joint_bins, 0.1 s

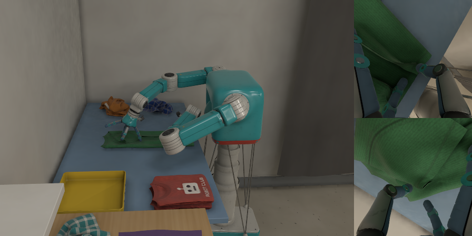R joints 94 4 -79 51 68 -71 -25, 589 81 50, 42 4 -91, -9 100 0, 33, tips 0 -10 123, 97 0 107, 0 37 123, -98 0 106. L joints 64 34 -77 140 -133 67 33, 236 -17 29, 5 -58 -81, 6 -81 58, 26, tips 0 16 123, 99 0 106, 0 -23 124, -98 0 106. Torso joints 349. Base. Camera 337 1588 786, -2 -92 -38, -100 1 4

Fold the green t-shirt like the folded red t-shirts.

128 128 128 129 127 128 129 68 128 128 128 128 128 128 128 128 128 128 128 128 130 128 128 129 132 131 129 53 128 128 128 128 128 128 128 128 128 128 128 128 128 128 128 128
